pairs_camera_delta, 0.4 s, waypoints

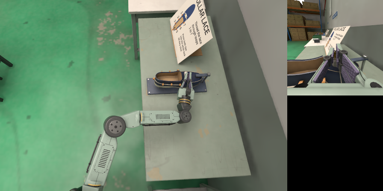R 256 -113 947, 20 -93 32, 98 18 -9, 5. Base. Camera 1024, 0 -36 -93

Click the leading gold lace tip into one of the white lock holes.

position x=+0 y=+3 z=+9 rotation rx=+0.3 ry=-0.2 rz=+0.6 grip=-5 | base forward=+0 left=+0 turn_left=+0.0
